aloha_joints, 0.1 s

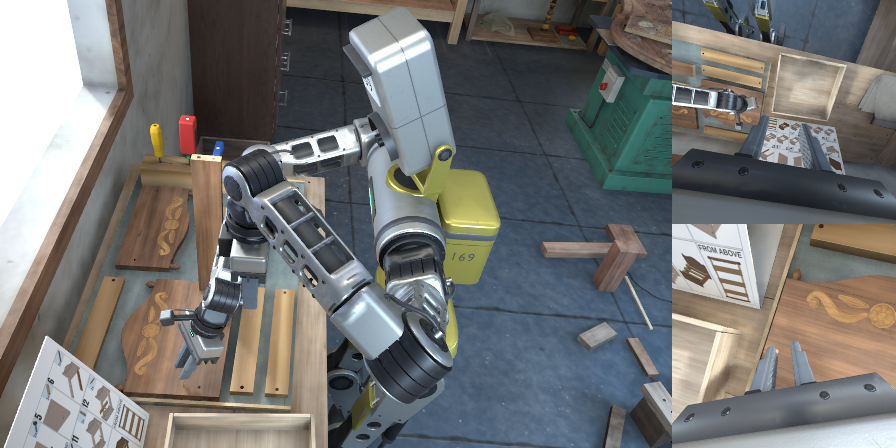R joints 81 -11 -117 69 -117 51 -111, 468 150 70, 39 21 -90, 47 -88 0, 20. L joints 157 59 -120 107 -50 110 45, 319 286 489, -1 -1 -100, 3 100 -1, 42. Torso joints 464. Base. Camera 282 883 1166, -9 -74 -67, -99 2 11
[2.748, 1.031, -2.093, 1.868, -0.871, 1.912, 0.777, 0.38, 1.414, -0.198, -2.034, 1.205, -2.037, 0.896, -1.940, 0.18, 0.464, 0.000, 0.000, 0.000]

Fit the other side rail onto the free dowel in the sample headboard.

[2.748, 1.032, -2.094, 1.869, -0.871, 1.911, 0.778, 0.38, 1.450, -0.177, -2.036, 1.296, -2.074, 0.953, -1.827, 0.54, 0.465, 0.000, 0.000, 0.000]
